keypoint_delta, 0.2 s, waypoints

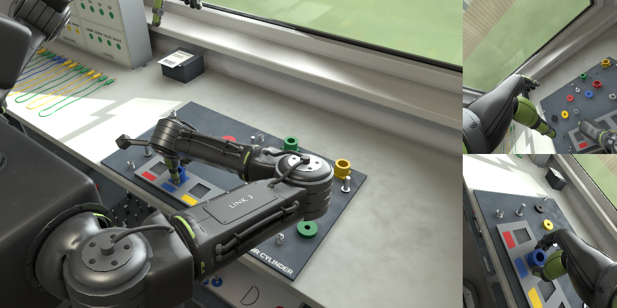R -152 664 708, -2 100 0, 3 0 100, 31, tips 15 23 124, 24 69 126, 6 69 125, -10 43 56, -22 42 51. L -118 284 786, 0 100 0, -61 0 -79, 96, tips 15 12 123, 21 -106 124, 4 -106 125, -13 -107 122, -28 -104 102. Base. Camera 709, -2 65 76, 100 2 0

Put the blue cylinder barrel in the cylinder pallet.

R500500500500499495501499504t500498500i500501500m500501500r500500500l500500500 L500500500 B500500500
